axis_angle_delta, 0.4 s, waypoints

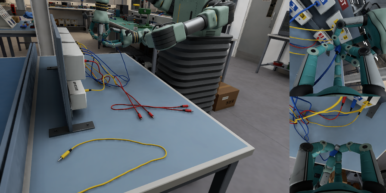R 599 -68 185, 10 -2 -99, -13 -99 0, 11, tips 0 -18 132, 10 6 131, -9 8 131. L 573 -57 190, 98 -15 -8, 8 -4 100, 26, tips 0 21 147, 18 -11 147, -18 -10 146. Base. Camera 828 945 384, -42 -79 -46, -90 43 8

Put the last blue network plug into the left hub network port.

right position: 0.0 0.0 0.0; rotation: 0.68 0.71 0.19 0.3; gripper: 0.0; thumb: 0.0 1.0 -0.7; index: -0.1 -0.6 -0.2; middle: -0.1 -0.9 -0.2
left position: 0.0 0.0 0.0; gripper: 1.2; thumb: 0.0 -0.8 0.0; index: -0.8 0.5 0.0; middle: 0.6 0.3 0.0
base: 0.0 -0.1 0.0
